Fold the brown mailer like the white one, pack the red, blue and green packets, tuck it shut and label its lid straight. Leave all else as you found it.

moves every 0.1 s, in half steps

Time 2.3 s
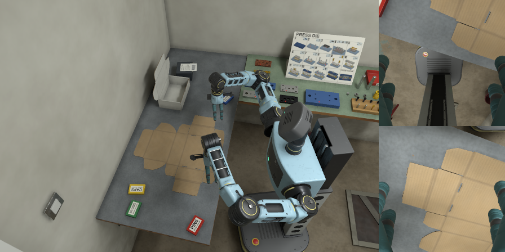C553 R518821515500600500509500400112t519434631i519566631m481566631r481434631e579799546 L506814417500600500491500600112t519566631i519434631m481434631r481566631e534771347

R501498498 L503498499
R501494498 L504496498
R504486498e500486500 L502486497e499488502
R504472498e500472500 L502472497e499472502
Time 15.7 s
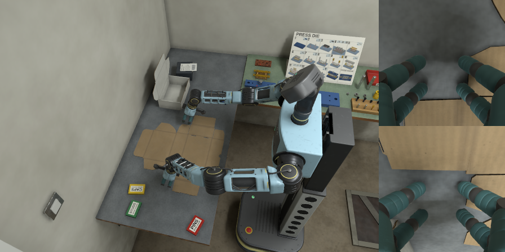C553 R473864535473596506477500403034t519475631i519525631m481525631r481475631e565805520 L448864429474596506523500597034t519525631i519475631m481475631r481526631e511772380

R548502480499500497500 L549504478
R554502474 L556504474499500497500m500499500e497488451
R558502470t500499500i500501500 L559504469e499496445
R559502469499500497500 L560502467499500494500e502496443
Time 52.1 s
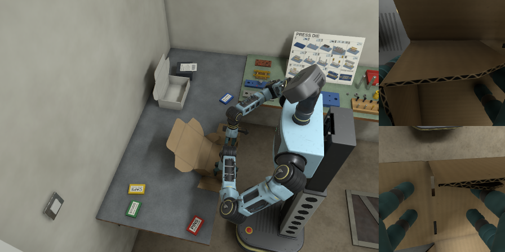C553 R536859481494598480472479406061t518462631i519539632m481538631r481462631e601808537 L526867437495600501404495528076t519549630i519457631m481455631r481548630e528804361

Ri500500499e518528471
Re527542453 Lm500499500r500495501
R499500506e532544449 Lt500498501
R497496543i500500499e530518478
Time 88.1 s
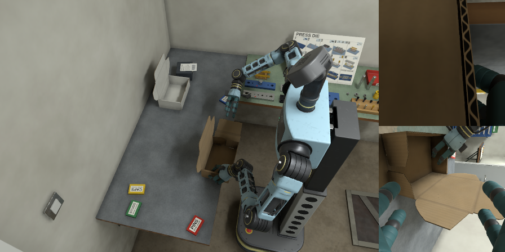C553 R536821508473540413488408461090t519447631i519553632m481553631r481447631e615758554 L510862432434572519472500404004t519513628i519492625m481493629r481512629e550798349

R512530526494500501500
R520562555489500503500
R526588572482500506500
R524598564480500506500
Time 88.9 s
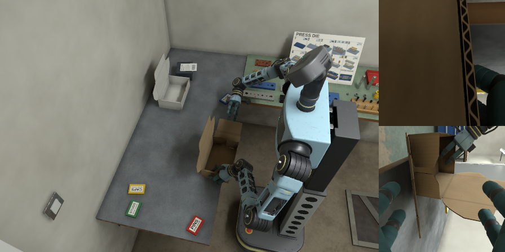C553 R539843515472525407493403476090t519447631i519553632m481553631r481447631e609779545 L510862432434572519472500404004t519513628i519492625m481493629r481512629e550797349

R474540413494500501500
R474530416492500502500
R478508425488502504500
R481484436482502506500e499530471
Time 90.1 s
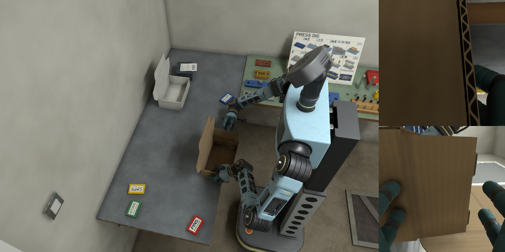C553 R531841490470492405503400508090t519447631i519553632m481553631r481446631e604796528 L510862432434572520472500404004t519513628i519492625m481493629r481512629e550797349

hold
R500504496t500507500i500496499m500494500r500508500
R500510496t500513500i500490499m500488500r500513500
R500514496t500513501i500489500m500488500r500513501
R499514497497500501500t500512500i500488500m500489500r500513500
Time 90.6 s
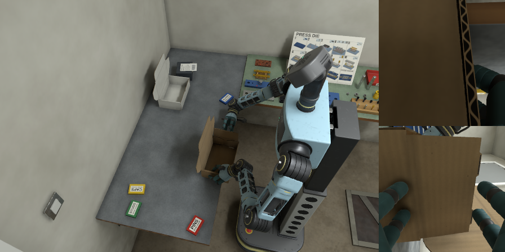C553 R531842489470492405503400508075t519455631i519547631m481546631r481453631e603796528 L510862432434572520472500404004t519513628i519492625m481493629r481512629e550797349

R499514497t500505500i500495500m500495500r500506500
R498512496t500504500i500495500m500495500r500505500
R499512494t500501500i500498500m500498500r500502500
R499514494t500510499i500485498m500486498r500515499
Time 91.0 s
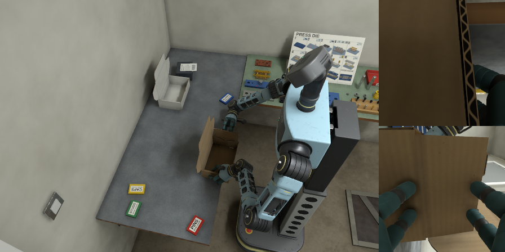C553 R531844490470491405503400509059t519464631i519539631m481538631r481461631e600797526 L510862432434572520472500404004t519513628i519492625m481493629r481512629e550797349

R498512492508500498500t500518496i500473494m500473494r500527495
R496508491520500494500i500473493m500473493r500528494
R499504490532500489500t500491501i500509501m500509501r500492501
R499502490541500487500t500483503i500519504m500519504
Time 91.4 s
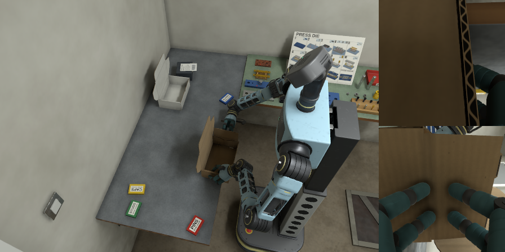C553 R530846488470498405501400502019t519480628i519515626m481514627r481485627e603796528 L510862432434572520472500404004t519513628i519492625m481493629r481512629e550798349

R499500490538500488500t500482503
Rm500511501r500489501 L501510498
Rt500499500m500507500
Rt500503500m500506500r500499500
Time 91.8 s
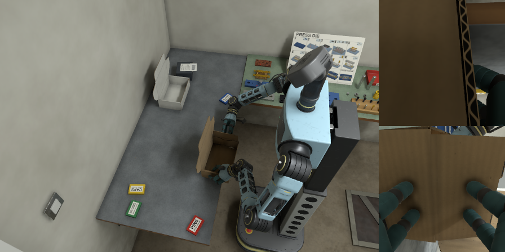C553 R530847487471518406495402483057t519461631i519535631m481535631r481464631e608793533 L510862432434572520472500404004t519513628i519492625m481493629r481512629e550798349

hold
Rm500499500 L501500498500500500500
hold
hold
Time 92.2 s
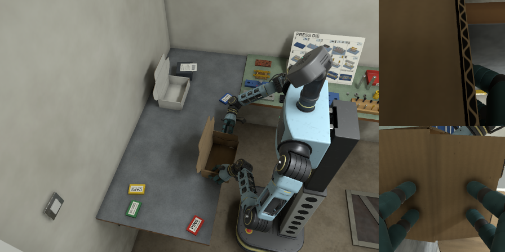C553 R530847487471518406495402483055t519464631i519535631m481537631r481464631e608793533 L510862432435573519472500404004t519513628i519492626m481493629r481512629e550797349

Ri500501500
hold
hold
R500498496512502496500
R500498493523502493500
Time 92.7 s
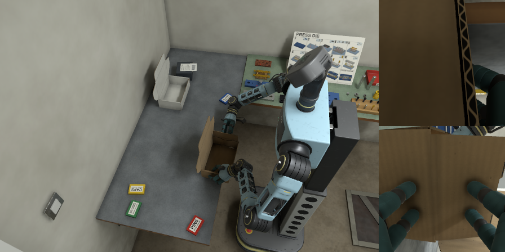C553 R530847487471518406495402483055t519464631i519535631m481536631r481464631e608792533 L510862432434573519472500404004t519513628i519492626m481493629r481512629e550797349

R497498489535502489500
R497498486543500487500
R496498483546500486500
R496498483548500487500
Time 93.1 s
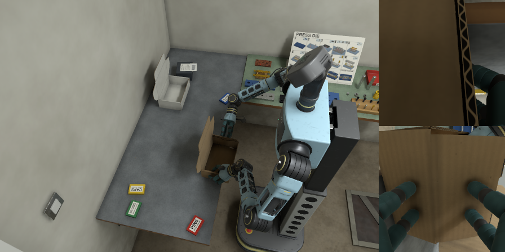C553 R529847486473542413487409460056t519464631i519536631m481536631r481464631e610786539 L510862432434573519472500404004t519513628i519492626m481493629r481512629e550797349

R497500482550502488500
R497500482550502491500i500500501
R497502482550502496500
R497504482549502497500
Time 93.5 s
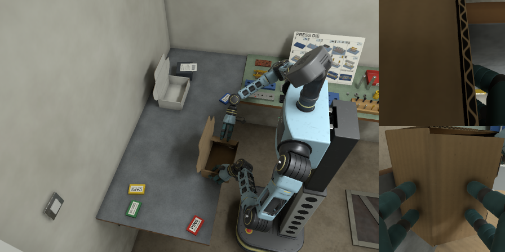C553 R529848484475566429482425436055t519464631i519535631m481536631r481464631e608779545 L510862432434573519472500404004t519513628i519492626m481493629r481512629e550797349

R496506483548504502500
R496508483549506504500
R495512485550506510500
R495514485548508513500
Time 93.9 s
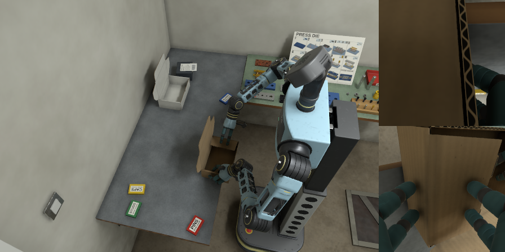C553 R528850482473582450482445419055t519464631i519536631m481536631r481464631e605779545 L510862432434573519472500404004t519513628i519492626m481493629r481512629e550797349

R494516487549510516500
R493516489547512519500
R493518489546512521500
R494518491544512520500
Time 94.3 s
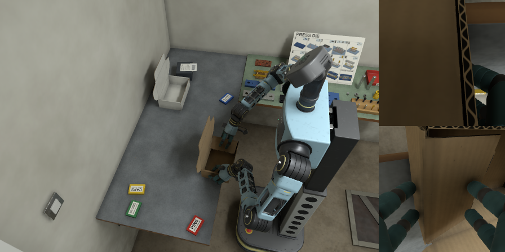C553 R527853480462589475482466408056t519464631i519536632m481536631r481464631e605784541 L510862432434573519472500404004t519513628i519492626m481493629r481512629e550797349

R497514493531510514500i500500499
hold
R501504498508502503500
hold
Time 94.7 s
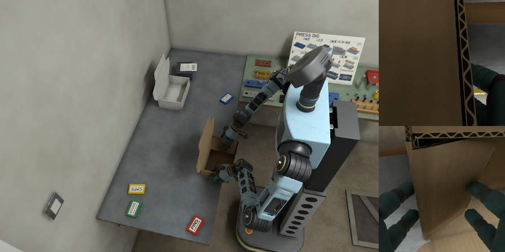C553 R526854479455589488480477405056t519464631i519536631m481536631r481464631e605789537 L510862432434573519472500404004t519513628i519492626m481493629r481512629e550797349

Ri500499500
hold
R499506502507502504500m500495500r500505500
R498512503518508513500
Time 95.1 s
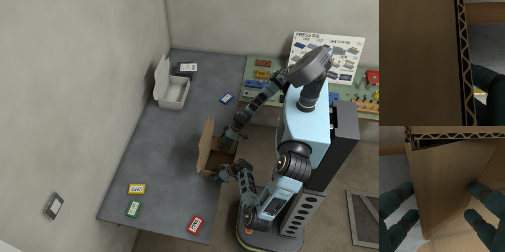C553 R526854480454588491480479404056t519464631i519536630m481534631r481465631e605789537 L510862432434573519472500404004t519513628i519492626m481493629r481512629e550797349

R497518505527512521500i500500501m500495500r500500501
R496520507532516524500m500495500r500499500
R495520509534516525500m500495500
R496520510534516525500i500499500m500495500
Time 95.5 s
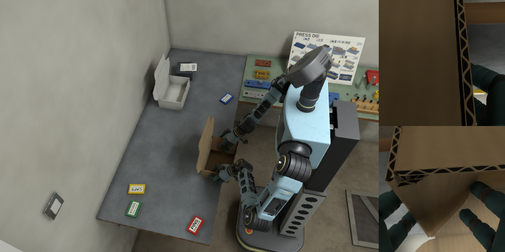C553 R525857481443582507475491404058t519464631i519538631m481529631r481465631e607794531 L510862432434573519472500404004t519513628i519492626m481493629r481512629e550798349

R497516508529512522500i500499500m500495500
R499510506520508517500i500499500m500495500
R501504506i500499500m500495500
R500502507505502508500i500499500m500495500
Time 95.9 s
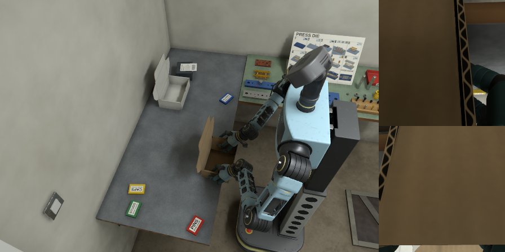C553 R524859482436574520470500405059t519464631i519539631m481523631r481465631e609797526 L510862432434573519472500404004t519513628i519492626m481493629r481512629e550798349

R500502507i500499500m500495500
R502502508502500504500i500499500m500495500
R502502508502500504500t500501500i500498500m500499500r500502500
R502502508502500504500t500506499i500490499m500492497r500510499
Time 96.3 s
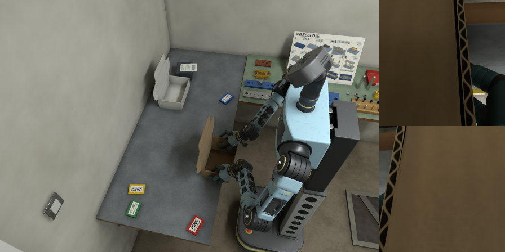C553 R524859484434572521470500405059t519465631i519540631m481521631r481466631e609797526 L510862432434573519472500404004t519513628i519492626m481493629r481512629e550798349

R502502508502500504500t500506499r500509499
R501502510502500504500t500506499i500490499m500490497r500508499
R502500508502500504500t500505500i500491500m500490498r500506499
R502500508t500505500i500491500m500489498r500506499 Li500508496
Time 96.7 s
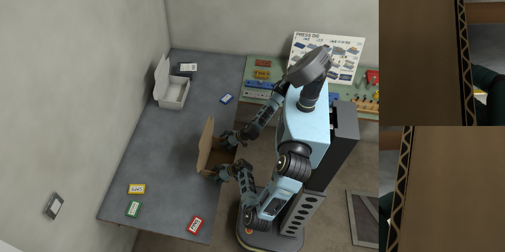C553 R524859485432570521470500405042t519472630i519530630m481517630r481476630e610797527 L510862432434573519472500404004t519513628i519492626m481492629r481512629e550798349

R501500506501500503500t500506499i500491499m500488497r500507499 Lr500476487
R501500506t500507499i500490498m500486496r500509498
R501500506t500507499i500490498m500484495r500509498 Li500509495
Rt500507499i500490498m500483495r500509498
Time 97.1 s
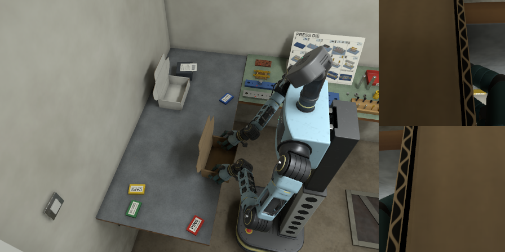C553 R524859485431570521470500404025t519481629i519522629m481512630r481483629e610797527 L510862433434573519472500404004t519512628i519492626m481492629r481512629e550798349

Rt500506499i500490498m500483494r500509498
Rt500505499i500490497m500482493r500510497
Ri500489497m500481492r500512496
Rt500505498i500488496m500480490r500513495 Lt500490496
Rt500506497i500487495m500478489r500514494
Ri500486495m500477489r500516494
Rt500507497i500484494m500476488r500517493
R501500506496496502500t500508498i500483494m500475487r500518493
